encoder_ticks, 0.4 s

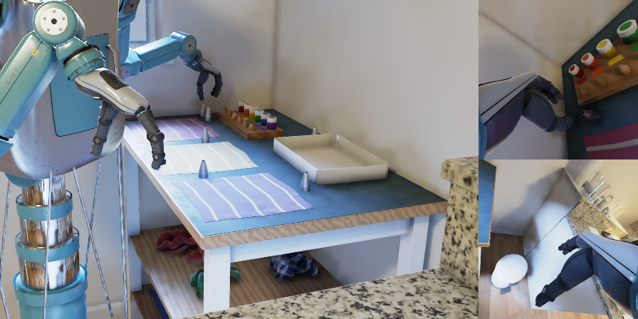R joints 24 31 -8 142 29 -114 31, 401 -250 214, 0 0 -100, 100 0 0, 96, tips 15 -12 123, 21 106 124, 4 106 125. L joints -29 28 80 85 33 -59 -3, 33 792 82, -12 16 -98, -40 -91 -10, 42, tips 15 -18 124, 22 -75 125, 4 -75 125. Torso joints 336. Base. Camera 928 -1029 508, -37 88 -31, 92 40 2
2324,2396,1960,3669,2372,746,2405,96,15,-12,123,21,106,124,4,106,125,1715,2369,2960,3015,2421,1372,2009,42,15,-18,124,22,-75,125,4,-75,125,336,0,0,2048

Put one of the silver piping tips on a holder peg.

2325,2396,1959,3669,2372,746,2405,96,15,-12,123,21,106,124,4,106,125,1711,2390,2968,2900,2465,1447,1939,39,15,-20,124,21,-73,125,4,-74,125,336,0,0,2048
